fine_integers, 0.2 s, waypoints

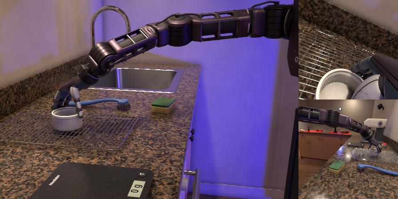R 681 -410 61, 23 13 -97, 49 -87 0, 81, tips 13 -11 103, 18 88 104, 3 87 106, -11 83 102, -23 80 90. Camera 1009 491 376, -55 -79 -28, -82 57 1
68128,-41021,6148,-29456,-7790,-3911,8060,1304,-1050,10325,1753,8813,10438,317,8681,10559,-1069,8308,10243,-2318,8032,8966

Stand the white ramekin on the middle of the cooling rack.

68115,-41013,5965,-29484,-7812,-3925,8060,1304,-1150,10325,1753,8913,10438,317,8781,10559,-1069,8408,10243,-2342,8165,8957
